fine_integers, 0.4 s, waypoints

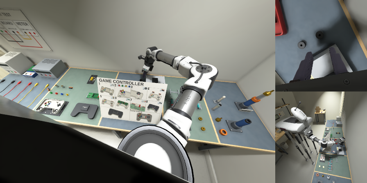R 823 176 98, 2 17 -99, 100 -8 1, 36. Base. Head 21 54. Camera 239 26 659, 56 21 -80, 35 -94 0
82259,17613,9799,-22277,-20475,-1930,3633,0,0,0,3580,9341

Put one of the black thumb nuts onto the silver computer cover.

82576,21106,5632,-17166,-26228,-33,3633,-56,-12,-1,3579,9339
